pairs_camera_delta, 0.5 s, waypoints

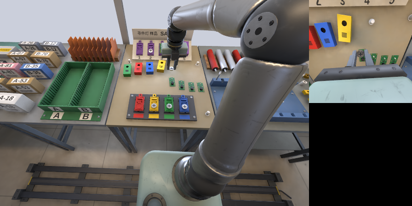R 87 -185 652, 0 54 84, 100 -3 2, 23. Camera 513, 0 -54 -84

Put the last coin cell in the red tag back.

position x=-117 y=+124 z=-91 rotation rx=-0.3 ry=+1.2 rz=+2.3 grip=-4
